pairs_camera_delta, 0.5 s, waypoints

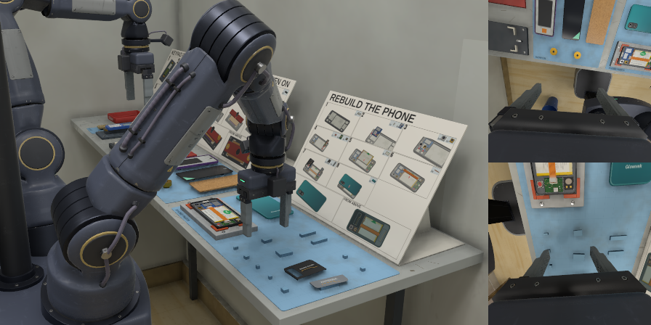R 45 127 1098, -1 95 31, 85 -16 50, 80. L -268 -162 1380, 0 95 31, 53 26 -80, 110. Base. Camera 515, 0 -95 -31

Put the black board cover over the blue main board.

R: position x=+72 y=+42 z=-89 rotation rx=-0.1 ry=-1.6 rz=-0.8 | L: position x=+0 y=+0 z=-1 rotation rx=+0.1 ry=+0.0 rz=+0.0 | base forward=+0 left=+0 turn_left=+0.0
